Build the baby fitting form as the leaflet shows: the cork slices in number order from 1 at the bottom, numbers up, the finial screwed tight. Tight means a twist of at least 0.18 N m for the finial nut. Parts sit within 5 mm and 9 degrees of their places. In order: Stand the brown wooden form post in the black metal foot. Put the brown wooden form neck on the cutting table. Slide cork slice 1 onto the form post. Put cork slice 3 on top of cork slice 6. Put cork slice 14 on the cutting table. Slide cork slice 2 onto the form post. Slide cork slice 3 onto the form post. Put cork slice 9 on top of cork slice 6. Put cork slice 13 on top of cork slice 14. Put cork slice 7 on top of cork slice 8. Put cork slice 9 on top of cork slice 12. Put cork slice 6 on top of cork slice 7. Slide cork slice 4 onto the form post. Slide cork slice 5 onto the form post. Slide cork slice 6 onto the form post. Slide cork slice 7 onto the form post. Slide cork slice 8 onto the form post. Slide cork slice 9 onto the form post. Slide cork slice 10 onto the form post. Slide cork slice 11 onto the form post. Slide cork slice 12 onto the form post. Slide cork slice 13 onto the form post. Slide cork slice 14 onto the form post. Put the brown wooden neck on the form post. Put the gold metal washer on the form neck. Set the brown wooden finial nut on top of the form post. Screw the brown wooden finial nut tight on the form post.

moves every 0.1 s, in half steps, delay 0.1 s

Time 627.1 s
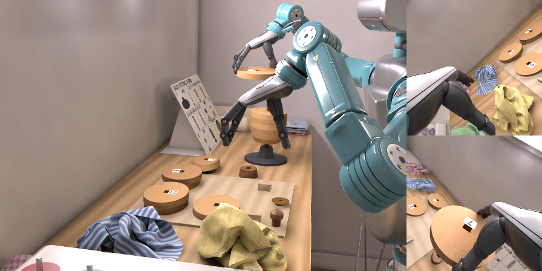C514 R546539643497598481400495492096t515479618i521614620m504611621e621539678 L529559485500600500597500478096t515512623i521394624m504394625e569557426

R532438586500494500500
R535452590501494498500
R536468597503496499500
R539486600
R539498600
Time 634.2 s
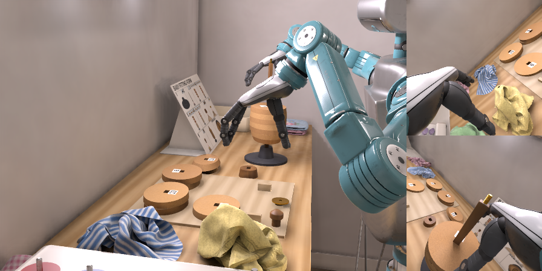C514 R562555685498597475401494487096t515472614i522622614m504622615e647538679 L529559485500600500598500478096t515512623i521394624m504394625e569557426

R504434441
R504464412
R500492397
R490518395498502499500
R478538401498506499500
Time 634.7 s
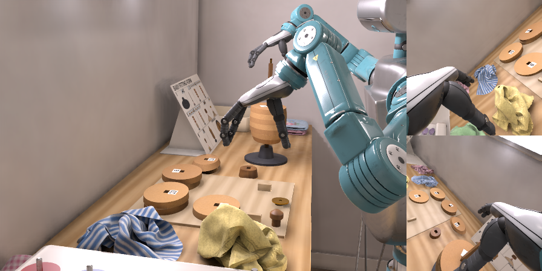C514 R563541669498597476401495487096t515473614i522622614m504622615e644537679 L529559485500600500598500478096t515512623i521394624m504394625e569557426

R467550407500506500500
R464556409500506500500
R460558412500508500500
R460558412500508500500e455516502
R460558412500508500500
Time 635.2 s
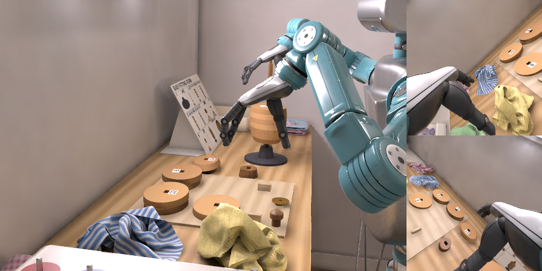C514 R554553644497597477400496493096t515473614i522622614m504622615e641540679 L529559485500600500598500478096t515512623i521394624m504394625e569557426

R460556412502508501500
R459558414502508501500
R459558414500508500500
R462558413500508500500
R462556413502508501500
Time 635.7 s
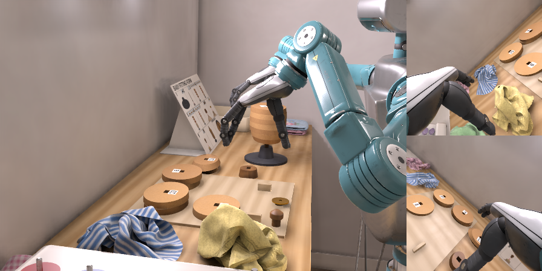C514 R544569620496598478400496500096t515473614i522622614m504622615e621548677 L529559485500600500598500478096t515512623i521394624m504394625e569557426

R459556414502508501500
R459558414502508501500
R461558415502508501500e420538445
R462556413502508501500e423536437
R462556413502508501500e430538432
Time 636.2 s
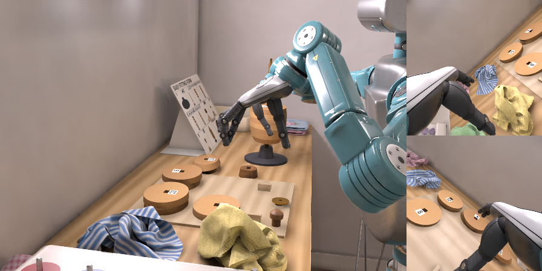C514 R533584597495598480400496508096t515473614i522622614m504622615e598559665 L529559485500600500598500478096t515512623i521394624m504394625e569557426

R460558412500508500500e437538426
R459558414500508500500
R461558415502508501500
R461558415502508501500
R461558415502508501500
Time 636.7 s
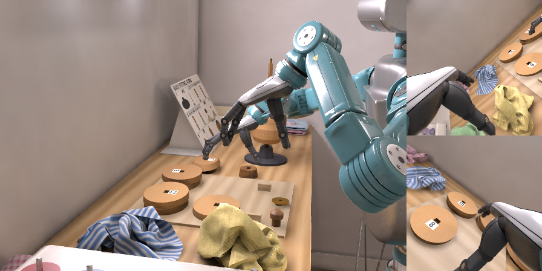C514 R522599574494598482401497515096t515473614i522622614m504622615e581569645 L529559485500600500598500478096t515512623i521394624m504394625e569557426

R462552422502506501500e468520418
R468544433502506501500e476514430
R480530456e486510452
R491514481
hold
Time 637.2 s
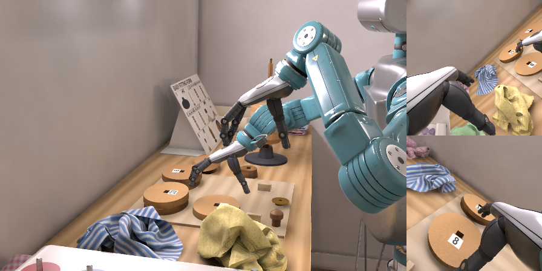C514 R514612555493598484402497521096t515473614i522622614m504622615e573574624 L529559485500600500598500478096t515512623i521394624m504394625e569557426

hold
R500504500t501500500
R502522501t501501501i500499500
R502540501t501505503i499497502m500498501
R499548502t500501500i499500500m499500500
